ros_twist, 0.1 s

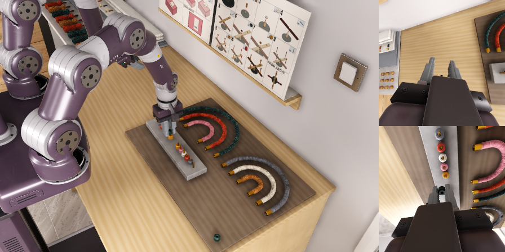R 446 -20 98, 1 -1 -100, 100 1 1, 18. L 483 300 203, 67 18 -72, -18 -90 -39, 36. Base. Camera 36 -864 973, 37 64 -67, 86 -50 0

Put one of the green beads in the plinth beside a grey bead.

right_twist: {linear: {x: 0.016, y: 0.244, z: 0.002}, angular: {x: 0.00, y: 0.00, z: 0.00}}
right_gripper: {position: 0.012}
left_twist: {linear: {x: 0.000, y: 0.004, z: -0.001}, angular: {x: 0.00, y: 0.00, z: 0.00}}
left_gripper: {position: 0.036}
cmd_vel: {linear: {x: 0.000, y: 0.000}, angular: {z: 0.00}}
